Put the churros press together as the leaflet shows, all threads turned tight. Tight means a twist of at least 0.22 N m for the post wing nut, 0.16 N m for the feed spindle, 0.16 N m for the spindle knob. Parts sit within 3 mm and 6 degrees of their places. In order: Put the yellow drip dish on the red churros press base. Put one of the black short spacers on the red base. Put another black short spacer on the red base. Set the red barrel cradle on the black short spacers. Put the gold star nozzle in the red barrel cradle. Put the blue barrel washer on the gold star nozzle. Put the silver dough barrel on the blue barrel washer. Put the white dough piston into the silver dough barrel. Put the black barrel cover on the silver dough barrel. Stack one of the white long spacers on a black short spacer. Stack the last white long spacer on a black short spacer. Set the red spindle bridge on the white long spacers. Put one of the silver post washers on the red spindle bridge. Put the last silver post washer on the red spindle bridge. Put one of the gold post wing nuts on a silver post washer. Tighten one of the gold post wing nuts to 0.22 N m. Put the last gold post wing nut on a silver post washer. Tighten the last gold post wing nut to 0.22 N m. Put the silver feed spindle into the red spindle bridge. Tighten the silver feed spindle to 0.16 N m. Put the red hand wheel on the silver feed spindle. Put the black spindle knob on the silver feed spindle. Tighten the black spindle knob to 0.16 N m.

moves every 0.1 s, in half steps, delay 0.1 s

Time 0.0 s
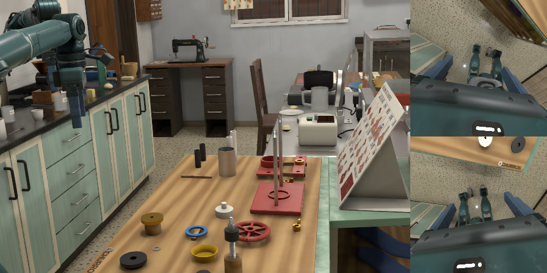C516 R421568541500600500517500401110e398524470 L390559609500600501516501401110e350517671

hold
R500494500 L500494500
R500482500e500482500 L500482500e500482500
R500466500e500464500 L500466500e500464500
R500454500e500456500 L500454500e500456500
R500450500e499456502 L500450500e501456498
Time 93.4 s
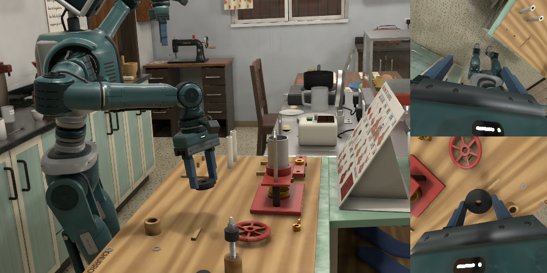C516 R497607540512599489432500426056e421547525 L461541706500600501513501401110e423499769

R565458566505500504500
R563458565505500504500
R565458566505500502500
R565458566505500502500e579472535
R564458564505500504500e578470541
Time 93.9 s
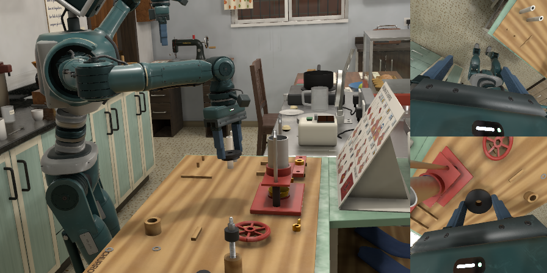C516 R514596558508600494432501426056e443540533 L461541706500600501513501401110e423499769

R564458562503500503500e577472548
R570458555503502503500e574472555
R575460542505502504500
R580470512505500504500
R580486483505500504500
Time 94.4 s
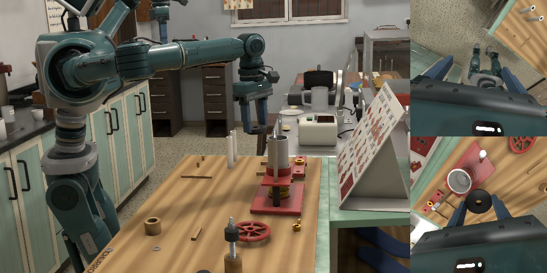C516 R533585573503600498432500427057e463534549 L461541706500600501513501401110e423499769

R555510479504500502500
R525530487502500501500
R508524493
R502510496
hold
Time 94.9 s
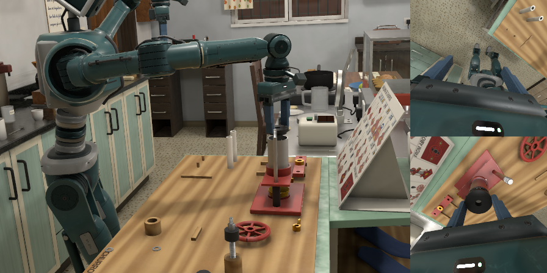C516 R543588570500600500432500427057e469536556 L461541706500600501513501401110e423499769

hold
hold
R499508497
R499514497
R500516500
R500514500
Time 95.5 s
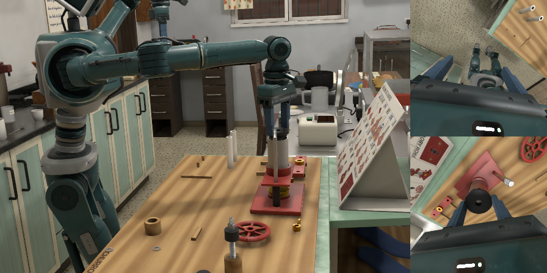C516 R543590569500600500432500427057e469537555 L461541706500600501513501401110e423499769

R500512500
R498510499
R500506500
R500502500
hold
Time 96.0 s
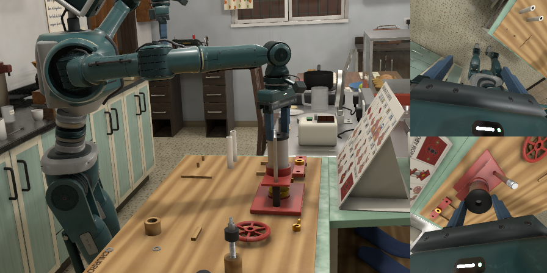C516 R543592569500600500432500427056e469538555 L461541706500600501513501401110e423499769

hold
R501502498500500500517
hold
hold
hold
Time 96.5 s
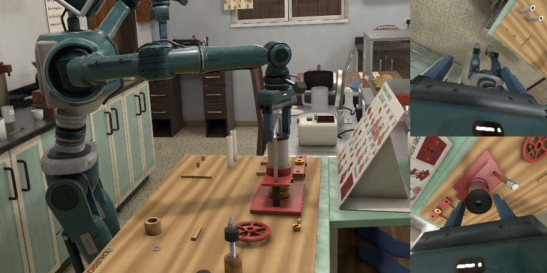C516 R543593569500600500432500427073e469538555 L461541706500600501513501401110e423499769

hold
hold
R500476500
R497452501500500500471
R480440504
R460448511
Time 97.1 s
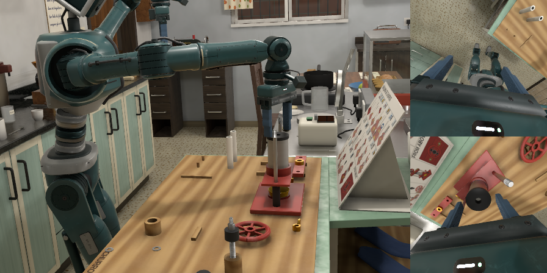C516 R542586569500600500432500427068e467534554 L461541706500600501513501401110e423499769

R438478527
R425506545
R440520570
R464524589e503498503
R477528601e520496520
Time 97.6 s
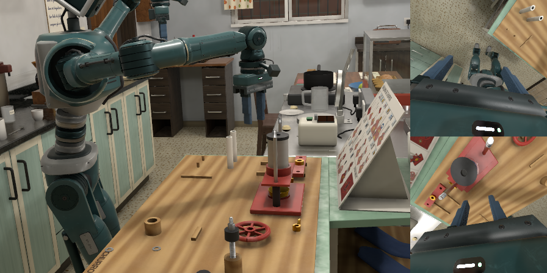C516 R526584581501600500432500427044e460534546 L461541706500600501513501401110e423499769

R480526603e527496527
R479526600
R480526603
R481524601
R480526603
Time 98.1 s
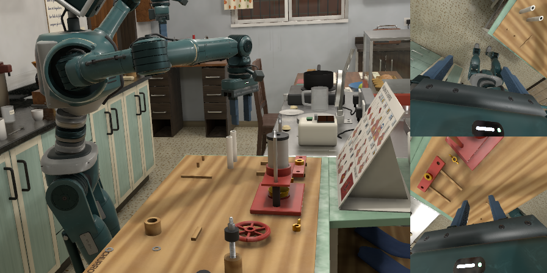C516 R520591609500600500432500427044e469534556 L461541706500600501513501401110e423499769

R482526599
R482526599
R483528597e534502561
R484534589e530506560
R488540560e521514542
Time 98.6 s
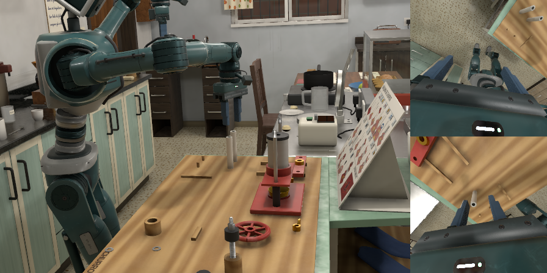C516 R514598636500600500432500427044e478536573 L461541706500600501513501401110e423499769

R495542526
R497528507
R499508502
hold
hold
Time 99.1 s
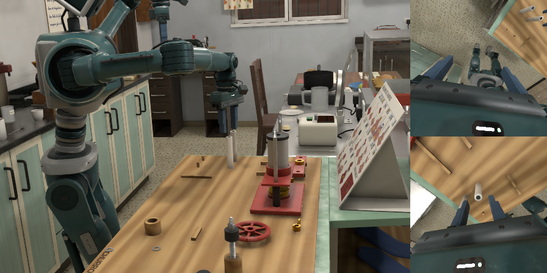C516 R513605642500600500432500427044e480538576 L461541706500600501513501401110e423499769

hold
R501516498
R503534499503500499500
R502544501
R500544500
R498536499
